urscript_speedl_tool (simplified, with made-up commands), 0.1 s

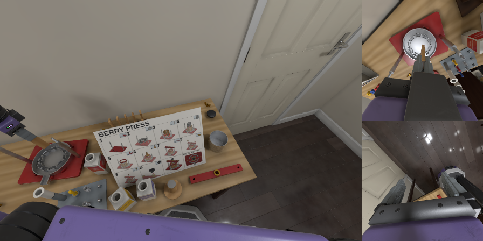R 706 368 260, 0 100 0, -15 0 -99, 94. L -605 508 286, 0 100 0, 88 0 -48, 8. Base. Head 6 54. Camera 722, 0 81 58, 100 0 0

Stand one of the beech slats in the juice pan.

right: speedl(in_tool([0.000, 0.000, 0.000, 0.00, 0.00, 0.00]), a=5)
right: rq_move(0)
left: speedl(in_tool([-0.087, -0.159, 0.161, -0.01, -0.01, -1.38]), a=5)
left: rq_move(254)
set_base([0.000, 0.000, 0.00])
set_head([0.00, 0.00])
